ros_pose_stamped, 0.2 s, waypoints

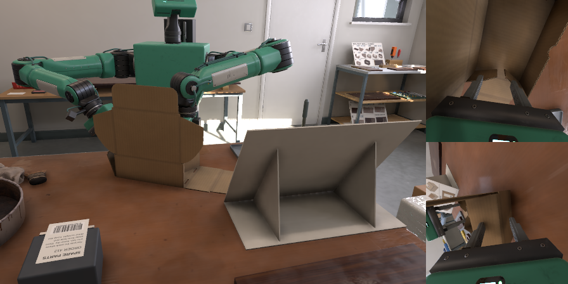R 616 -55 869, 18 65 -74, -7 -74 -67, 57. L 653 169 865, 2 -1 -100, -100 7 -2, 63. Base. Camera 1516 339 1246, -93 -9 -37, -11 99 2
right_pose: {position: {x: 0.6160, y: -0.0554, z: 0.8688}, orientation: {x: -0.930, y: 0.064, z: -0.074, w: 0.354}}
right_gripper: {position: 0.0566}
left_pose: {position: {x: 0.6534, y: 0.1687, z: 0.8647}, orientation: {x: -0.681, y: 0.732, z: -0.011, w: 0.003}}
left_gripper: {position: 0.0633}
base: {forward: 0.0000, left: 0.0000, turn_left: 0.000}

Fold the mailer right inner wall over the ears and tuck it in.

right_pose: {position: {x: 0.6192, y: -0.0466, z: 0.8658}, orientation: {x: -0.929, y: 0.063, z: -0.077, w: 0.356}}
right_gripper: {position: 0.0564}
left_pose: {position: {x: 0.6534, y: 0.1709, z: 0.8523}, orientation: {x: -0.681, y: 0.732, z: -0.005, w: 0.000}}
left_gripper: {position: 0.0644}
base: {forward: -0.0001, left: -0.0002, turn_left: 0.000}
